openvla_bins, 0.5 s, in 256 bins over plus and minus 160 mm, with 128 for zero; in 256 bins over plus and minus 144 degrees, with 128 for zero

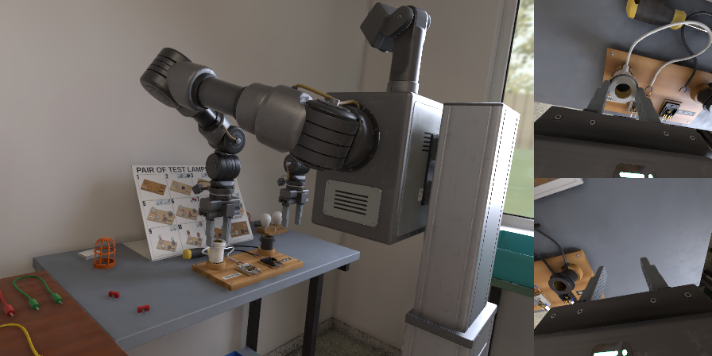R 87 158 1287, -9 99 12, 68 -3 73, 60. L -138 174 1012, -9 99 13, 68 -3 73, 45. Base. Camera 403, 9 -99 -12

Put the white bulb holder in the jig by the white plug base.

128 128 128 128 128 128 139 127 138 129 128 128 128 81 128 128 128
